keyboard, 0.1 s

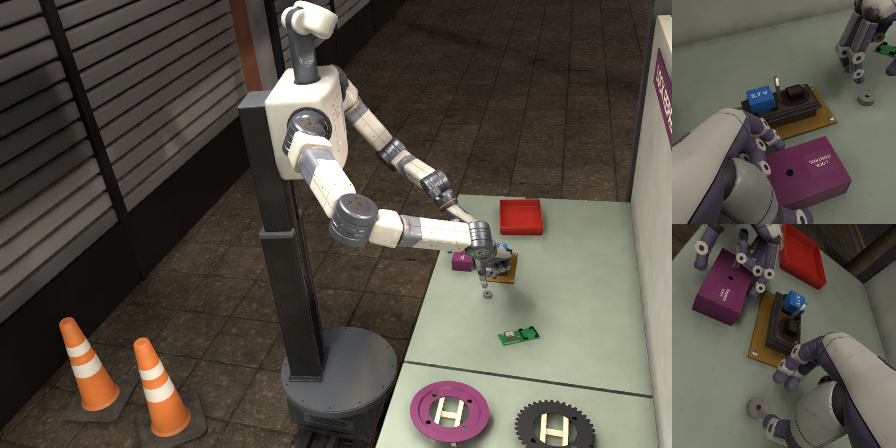R 286 1039 1355, 0 100 0, 56 0 83, 32, tips 15 23 124, 23 71 126, 6 70 125, -10 41 66, -22 39 60. L 254 1066 1539, -17 87 -47, -95 -1 32, 45, tips 15 -6 124, 15 -87 125, 6 -44 71, -10 -40 62, -21 -39 56. Base. Camera 1101, -6 51 85, 99 13 0

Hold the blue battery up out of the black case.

L> x1 middle 0 0 1 ring 0 0 1
